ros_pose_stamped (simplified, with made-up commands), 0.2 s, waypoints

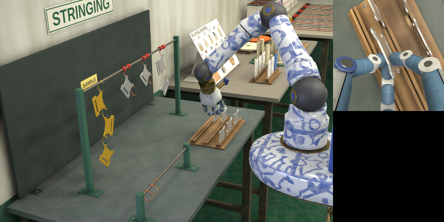R 468 -261 103, 0 -53 -85, -50 74 -46, 1, tips 0 -9 144, 8 5 144, -6 2 143. Base. Camera -138 1449 855, 40 -83 -38, -90 -42 -4
pose: {position: {x: 0.4682, y: -0.2606, z: 0.1026}, orientation: {x: 0.249, y: -0.929, z: 0.265, w: 0.070}}
gripper: {position: 0.0006}
thumb: {thumb_x: 0.0000, thumb_y: -0.0088, thumb_z: 0.1436}
index: {index_x: 0.0083, index_y: 0.0049, index_z: 0.1439}
middle: {middle_x: -0.0062, middle_y: 0.0019, middle_z: 0.1427}
base: {forward: 0.0000, left: 0.0000, turn_left: 0.000}

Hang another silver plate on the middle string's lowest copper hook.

pose: {position: {x: 0.4681, y: -0.2616, z: 0.1304}, orientation: {x: 0.249, y: -0.929, z: 0.265, w: 0.071}}
gripper: {position: 0.0000}
thumb: {thumb_x: 0.0000, thumb_y: -0.0019, thumb_z: 0.1404}
index: {index_x: -0.0037, index_y: -0.0022, index_z: 0.1369}
middle: {middle_x: 0.0039, middle_y: -0.0021, middle_z: 0.1375}
base: {forward: 0.0000, left: 0.0003, turn_left: 0.000}
